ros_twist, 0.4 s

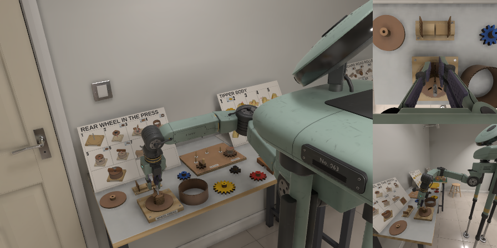R 700 307 81, 31 2 -95, 5 -100 0, 18. Base. Camera -300 536 743, 86 -34 -38, -40 -91 -8

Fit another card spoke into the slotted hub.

twist: {linear: {x: 0.119, y: 0.057, z: 0.063}, angular: {x: 0.02, y: -0.41, z: 0.00}}
gripper: {position: 0.018}
cmd_vel: {linear: {x: 0.000, y: 0.000}, angular: {z: 0.000}}
